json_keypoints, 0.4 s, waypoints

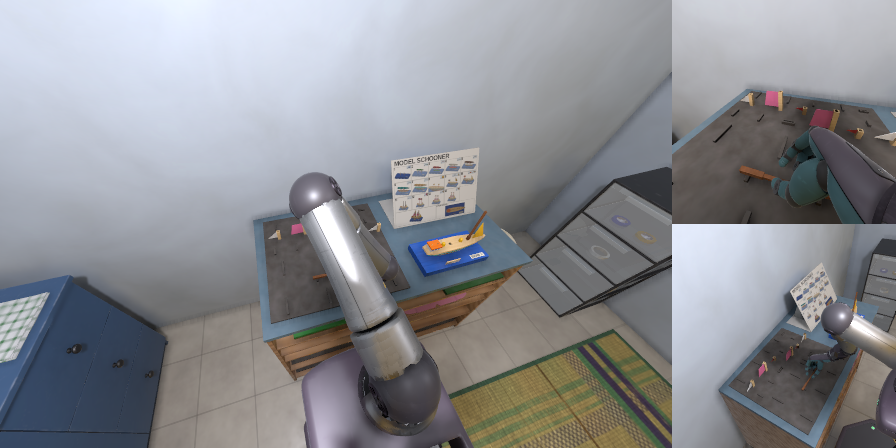R 479 12 57, 8 57 -82, 100 -6 5, 8, tips 15 31 125, 15 64 126, 7 43 74, -10 40 66, -21 39 59. Base. Head -16 47. Camera 36 132 812, 64 -19 -74, -27 -96 0
{"arm": {"points": [469.7, -56.0, 155.5, 464.9, 12.7, 56.2, 492.6, 11.0, 57.6], "thumb": [14.9, 30.7, 124.6], "index": [15.5, 63.5, 125.7], "middle": [6.7, 43.5, 73.8], "ring": [-9.8, 40.5, 65.6], "little": [-21.4, 38.7, 59.5]}, "base": [0.0, 0.0, 0.000], "head": [-0.278, 0.826]}

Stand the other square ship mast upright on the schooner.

{"arm": {"points": [471.3, -60.5, 123.8, 466.8, 8.9, 25.0, 494.3, 7.2, 26.4], "thumb": [14.8, 30.8, 124.6], "index": [15.4, 63.4, 125.6], "middle": [6.6, 43.8, 73.2], "ring": [-9.9, 40.5, 65.4], "little": [-20.9, 38.8, 59.2]}}
